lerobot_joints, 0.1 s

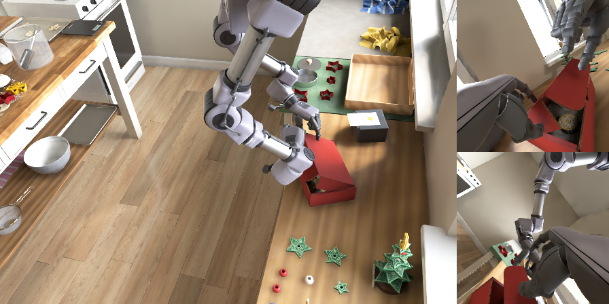R joints -34 -5 82 91 -70 -149, 101 22 181, 39 61 -69, 1 74 67, 41, tips 15 8 124, 24 85 125, 5 44 74, -11 40 66, -27 38 60. L joints -26 5 75 98 -47 -112, 185 96 112, 19 -45 -87, -68 58 -45, 25, tips 15 -20 124, 23 -77 125, 5 -43 71, -11 -40 63, -27 -37 56. Torso joints 766. Base. Camera -113 -967 1138, -1 71 -70, 99 -8 -10
{"right_j1.pos": -34.1, "right_j2.pos": -5.1, "right_j3.pos": 81.5, "right_j4.pos": 91.4, "right_j5.pos": -69.7, "right_j6.pos": -149.0, "right_grip.pos": 43, "right_thumb_x.pos": 14.8, "right_thumb_y.pos": 8.4, "right_thumb_z.pos": 124.1, "right_index_x.pos": 23.9, "right_index_y.pos": 84.5, "right_index_z.pos": 125.4, "right_middle_x.pos": 5.0, "right_middle_y.pos": 43.9, "right_middle_z.pos": 73.8, "right_ring_x.pos": -11.3, "right_ring_y.pos": 40.2, "right_ring_z.pos": 65.9, "right_little_x.pos": -27.1, "right_little_y.pos": 37.9, "right_little_z.pos": 59.7, "left_j1.pos": -26.0, "left_j2.pos": 4.5, "left_j3.pos": 74.5, "left_j4.pos": 98.2, "left_j5.pos": -46.5, "left_j6.pos": -111.5, "left_grip.pos": 26, "left_thumb_x.pos": 14.7, "left_thumb_y.pos": -20.0, "left_thumb_z.pos": 123.7, "left_index_x.pos": 23.2, "left_index_y.pos": -76.8, "left_index_z.pos": 125.3, "left_middle_x.pos": 5.0, "left_middle_y.pos": -43.4, "left_middle_z.pos": 70.7, "left_ring_x.pos": -11.4, "left_ring_y.pos": -40.0, "left_ring_z.pos": 62.7, "left_little_x.pos": -27.1, "left_little_y.pos": -37.5, "left_little_z.pos": 56.5, "t1.pos": 765.6, "forward.pos": 0.0, "left.pos": 0.0, "turn_left.pos": 0.0}

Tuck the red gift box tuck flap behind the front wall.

{"right_j1.pos": -34.1, "right_j2.pos": -5.1, "right_j3.pos": 81.5, "right_j4.pos": 91.1, "right_j5.pos": -70.0, "right_j6.pos": -148.9, "right_grip.pos": 42, "right_thumb_x.pos": 14.9, "right_thumb_y.pos": 8.9, "right_thumb_z.pos": 124.1, "right_index_x.pos": 23.5, "right_index_y.pos": 83.8, "right_index_z.pos": 125.6, "right_middle_x.pos": 5.0, "right_middle_y.pos": 44.0, "right_middle_z.pos": 73.7, "right_ring_x.pos": -11.4, "right_ring_y.pos": 40.2, "right_ring_z.pos": 65.8, "right_little_x.pos": -27.2, "right_little_y.pos": 37.9, "right_little_z.pos": 59.7, "left_j1.pos": -26.7, "left_j2.pos": 2.9, "left_j3.pos": 80.3, "left_j4.pos": 83.9, "left_j5.pos": -47.4, "left_j6.pos": -106.6, "left_grip.pos": 25, "left_thumb_x.pos": 14.0, "left_thumb_y.pos": -18.8, "left_thumb_z.pos": 123.8, "left_index_x.pos": 23.2, "left_index_y.pos": -73.9, "left_index_z.pos": 125.3, "left_middle_x.pos": 5.0, "left_middle_y.pos": -42.9, "left_middle_z.pos": 70.1, "left_ring_x.pos": -11.4, "left_ring_y.pos": -40.5, "left_ring_z.pos": 62.1, "left_little_x.pos": -27.1, "left_little_y.pos": -37.5, "left_little_z.pos": 56.6, "t1.pos": 765.5, "forward.pos": 0.0, "left.pos": 0.1, "turn_left.pos": 0.0}
